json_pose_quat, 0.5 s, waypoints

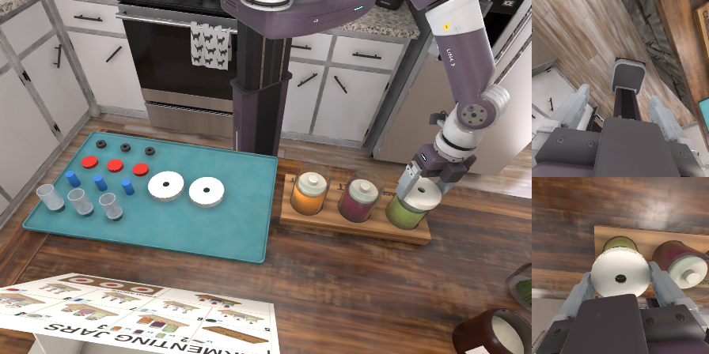R 590 -153 133, 2 -1 -100, -52 -86 0, 86. L 383 153 300, 0 0 -100, 0 -100 0, 94. Base. Camera 664 -715 641, -46 45 -76, 63 77 8
{"right": {"position": [0.590, -0.153, 0.133], "rotation": [0.001, 0.963, -0.268, 0.010], "gripper": 0.086}, "left": {"position": [0.383, 0.153, 0.300], "rotation": [0.000, -1.000, 0.000, 0.000], "gripper": 0.094}, "base": [0.000, 0.000, 0.000]}

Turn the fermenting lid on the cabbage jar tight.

{"right": {"position": [0.588, -0.153, 0.122], "rotation": [-0.002, 0.740, -0.673, 0.006], "gripper": 0.077}, "left": {"position": [0.385, 0.153, 0.299], "rotation": [0.001, -1.000, 0.000, 0.000]}}
